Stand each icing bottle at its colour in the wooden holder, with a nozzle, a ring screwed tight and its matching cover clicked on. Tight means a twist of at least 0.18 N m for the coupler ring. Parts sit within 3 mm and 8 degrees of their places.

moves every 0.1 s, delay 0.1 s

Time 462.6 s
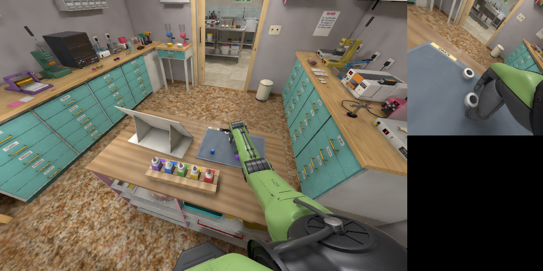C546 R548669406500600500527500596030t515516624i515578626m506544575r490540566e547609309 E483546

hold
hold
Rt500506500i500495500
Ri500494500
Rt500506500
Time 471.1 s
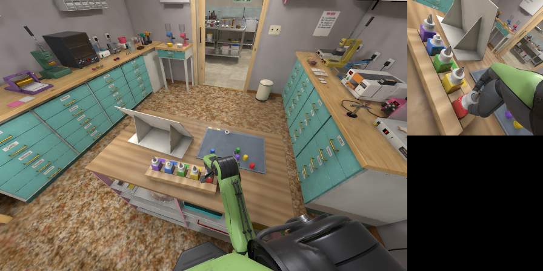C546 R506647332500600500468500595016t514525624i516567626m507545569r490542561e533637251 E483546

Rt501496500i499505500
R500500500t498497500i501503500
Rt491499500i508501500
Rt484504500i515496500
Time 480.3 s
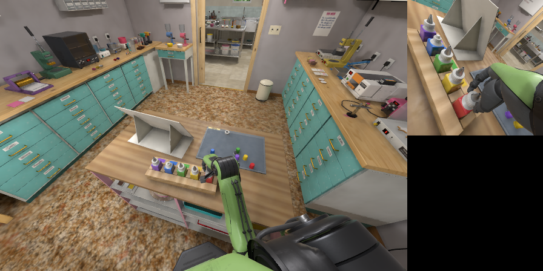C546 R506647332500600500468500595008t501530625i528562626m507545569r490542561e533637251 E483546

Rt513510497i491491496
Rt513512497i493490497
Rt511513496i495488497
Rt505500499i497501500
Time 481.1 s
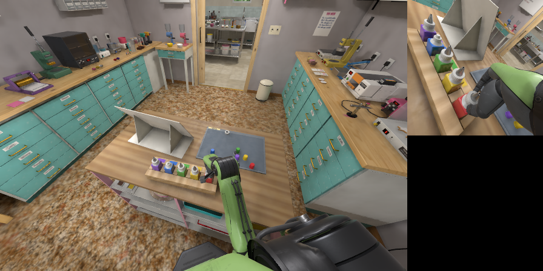C546 R506647332500600500468500595019t515523624i515570626m507545569r490542561e533638251 E483546

Rt484504500i515495500
Rt482509500i517491500
Rt488510500i511490500
Rt499511500i502490499
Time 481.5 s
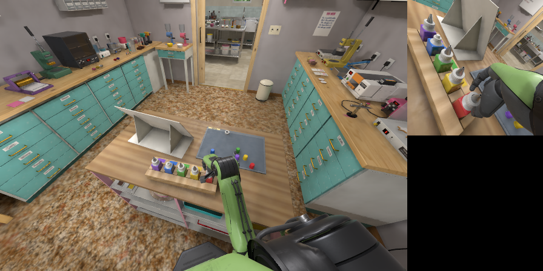C546 R506647332500600500468500595017t500525625i529568626m507545569r490542561e533637251 E483546

Rt508513499i495488497
Rt511513499i492488496
Rt511507500i493491497
R500500500t511506500i493492497
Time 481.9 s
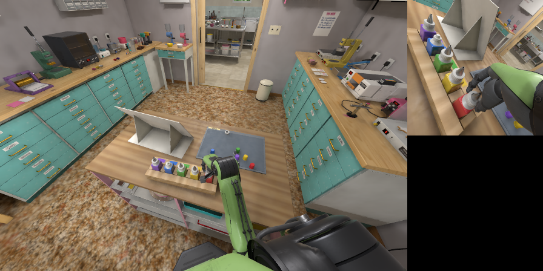C546 R506647332500600500468500595003t498534624i532559626m507545569r490542561e533637251 E483546

Rt512506499i493492497
Rt513508498i493492496
Rt513508497i492492496
Rt514509497i492491496
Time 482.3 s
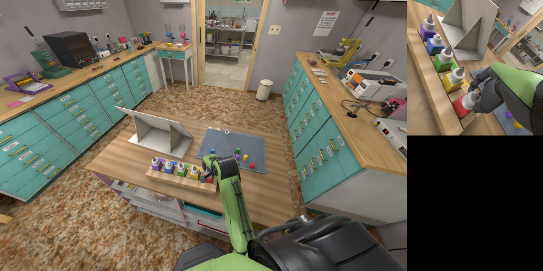C546 R506647332500600500468500595009t502530625i527563626m507545569r490542561e533637251 E483546

Rt513511497i492490497
Rt512513497i494489497
Rt509514496
Rt503499499i498502500
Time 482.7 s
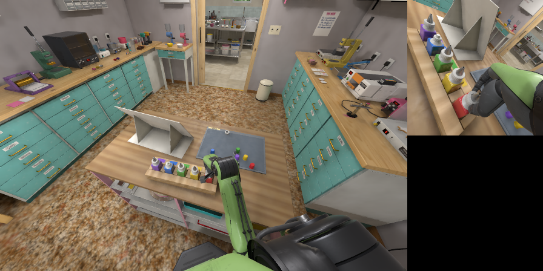C546 R506647332500600500468500595016t512525625i517567626m507545569r490542561e533637251 E483546

Rt501496499i499505500
Rt499496500
Rt494498500i505503500
Rt486502500i512498500
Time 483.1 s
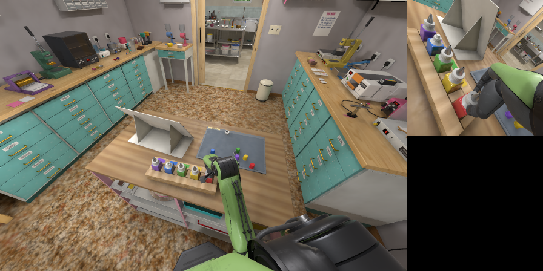C546 R506647332500600500468500595021t515522624i514571626m507545569r490542561e533638251 E483546

Rt482507500i517493500
Rt484509500i514491500
Rt494511500i506490499
Rt504512500i497489498
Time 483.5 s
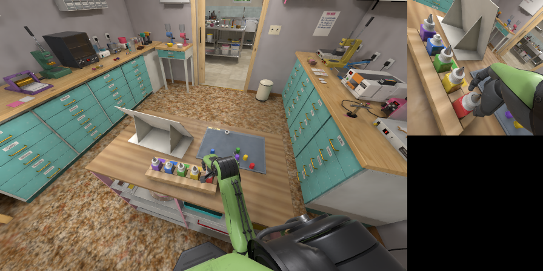C546 R506647332500600500468500595014t497526624i531566626m507545569r490542561e533637251 E483546

Rt511513500i493487497
Rt512508500i493491498
Rt512506500
R500501500t512506499i493492496
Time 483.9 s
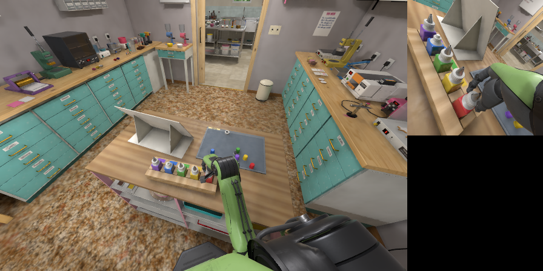C546 R506647332500600500468500595004t498534624i531560626m507545569r490542561e533638251 E483546

Rt512507498i493492496
Rt513508498i493492496
Rt513509497i492491496
Rt513511497i492490497
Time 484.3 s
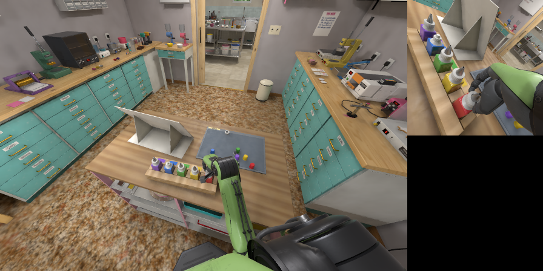C546 R506647332500600500468500595011t503529624i526563626m507545569r490542561e533637251 E483546

Rt512512497i493490497
Rt511514496
Rt505500499i497501500
Rt503497499i499504500
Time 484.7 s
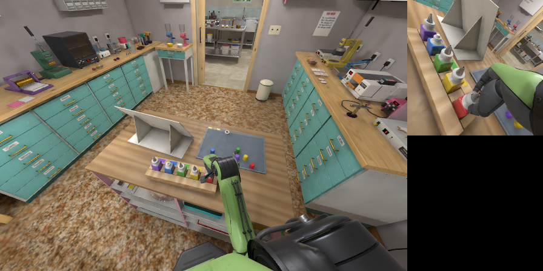C546 R506647332500600500468500595016t513525625i515567626m507545569r490542561e533637251 E483546

Rt501496500i499505500
Rt497497500i503503500
Rt489500500i509500500
Rt483505500i516495500
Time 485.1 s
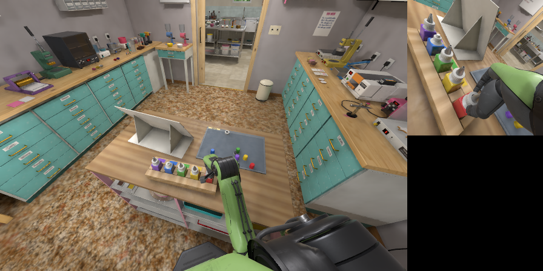C546 R506647332500600500468500595022t515522624i515571626m507545569r490542561e533638251 E483546

Rt482509500i516491500
Rt490510500i509491500
Rt500512500i500490499
Rt509513499i494488497
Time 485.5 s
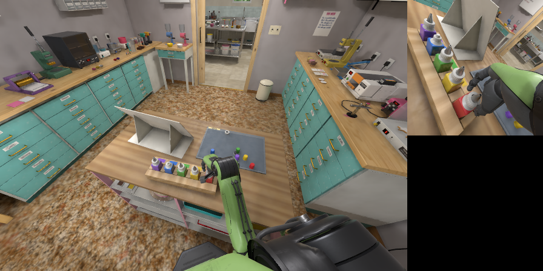C546 R506647332500600500468500595011t495528624i533564626m507545569r490542561e533638251 E483546

Rt511513499i493488496
Rt512507500i494491497
Ri494492497
Rt513506499i493492496
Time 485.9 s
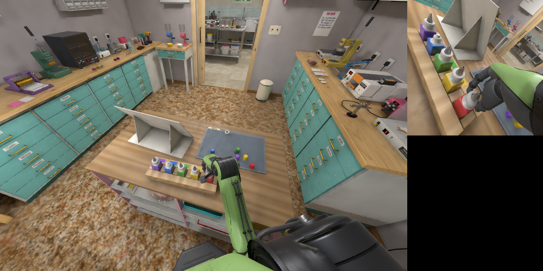C546 R506647332500600500468500595004t498534624i531560626m507545569r490542561e533637251 E483546

Rt513507498i492492496
Rt514508497i491491496
Rt514509497i492491497
Rt513511497i493490497
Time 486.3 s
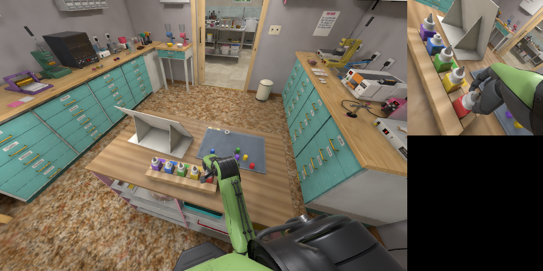C546 R506647332500600500468500595011t504528624i525564626m507545569r490542561e533638251 E483546

Rt512513497i495489497
Rt509514496
Rt503499499i497503500
Rt501496499i498505500
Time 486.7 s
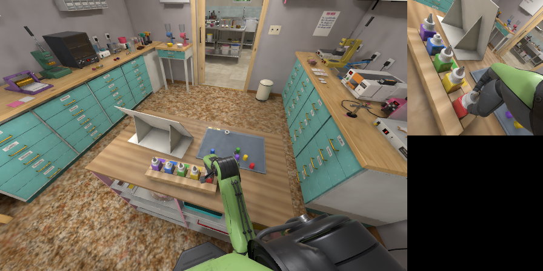C546 R506647332500600500468500595016t514525625i516567626m507545569r490542561e533637251 E483546

Rt499496500i500505500
R500500500t492498500i506502500
Rt485503500i514497500
Rt482508500i517492500
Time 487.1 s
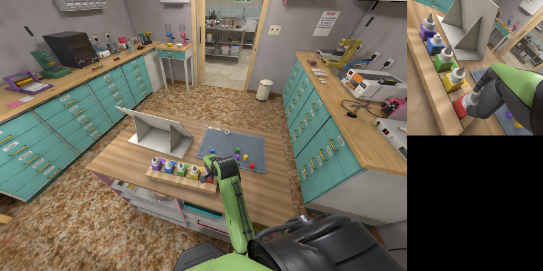C546 R506647332500600500468500595022t513521624i516572626m507545569r490542561e533638251 E483546

Rt487510500i513491500
Rt496511500i504490499
Rt506512499i496488497
Rt511513499i492487496
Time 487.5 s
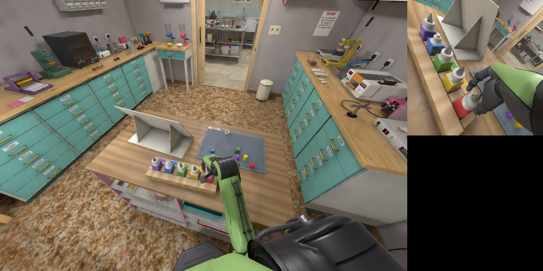C546 R506647332500600500468500595009t495530624i533562626m507545569r490542561e533638251 E483546

Rt512508500i494491497
Rt511506500i493492497
Rt512506499i493492497
Rt512507499i492492497
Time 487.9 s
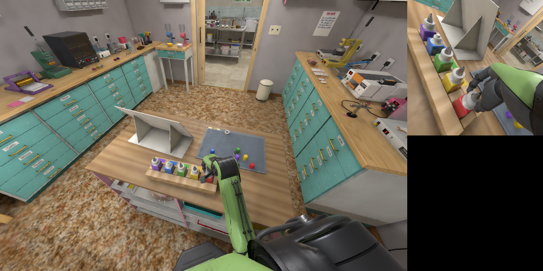C546 R506647332500600500468500595005t499532624i530560626m507545569r490542561e533638251 E483546

Rt513508497i492492496
Rt513509497i492491496
Rt514511496i493490496
Ri494489497
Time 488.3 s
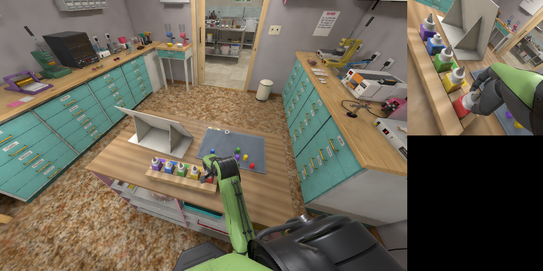C546 R506647332500600500468500595013t506527624i523565626m507545569r490542561e533638251 E483546

Rt510514496
Rt504500500i497502500
Rt502497500i499504500
Rt500496500i499505500
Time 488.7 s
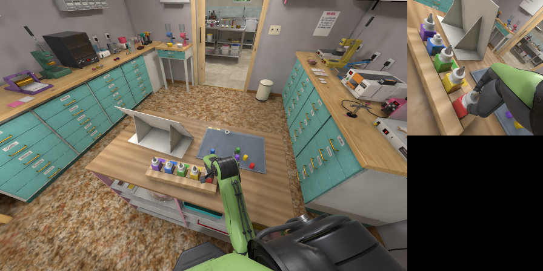C546 R506647332500600500468500595016t515525624i515567626m507545569r490542561e533638251 E483546

Rt495497500i503503500
Rt488501500i511499500
Rt482506500i516494500
Rt484510500i516491500
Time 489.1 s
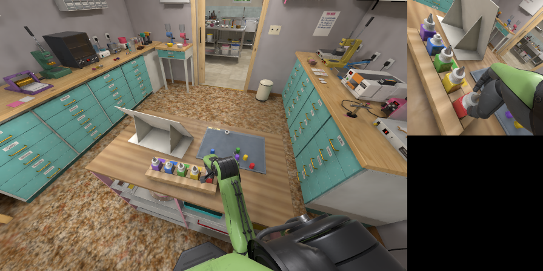C546 R506647332500600500468500595022t510521624i519571626m507545569r490542561e533638251 E483546

Rt492510499i508491499
Rt503512499i499489498
Rt510513499i493487497
Rt512508501i493490498
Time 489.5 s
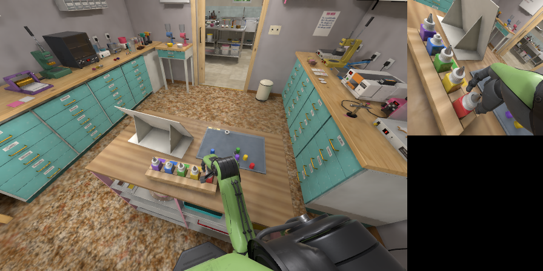C546 R506647332500600500468500595006t496532624i533561625m507545569r490542561e533638251 E483546

Rt511506500
Rt511506500i493492497
R500501500t512507498i493492496
Rt513508498i492492496
